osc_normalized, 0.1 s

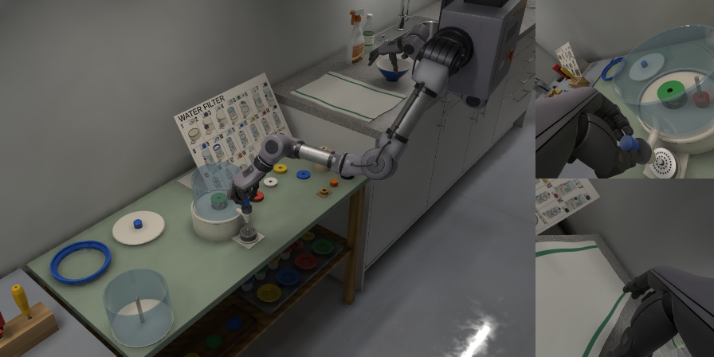R 443 -351 315, 19 -25 -95, 98 7 18, 96, tips 15 -12 123, 26 105 124, 5 106 125, -16 106 122, -40 102 103. L 505 558 174, 0 -1 -100, -68 -73 0, 19, tips 14 -29 124, 22 -62 125, 5 -64 125, -12 -43 56, -28 -40 51. Base. Camera -386 1679 1245, 48 -67 -57, -82 -56 -3

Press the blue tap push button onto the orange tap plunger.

[0.000, 0.000, 0.000, 0.000, 0.000, 0.000, -1.00, 0.000, 0.000, 0.000, 0.000, 0.000, 0.000, 0.000, 0.000, 0.000, 0.000, 0.000, 0.000, 0.000, 0.000, 0.000, 0.000, 0.000, 0.014, 0.000, 0.000, 0.000, 0.52, 0.003, 0.019, 0.000, 0.003, -0.017, 0.000, 0.000, -0.020, 0.000, 0.000, 0.000, 0.000, 0.000, 0.000, 0.000, 0.000, 0.000, 0.000]
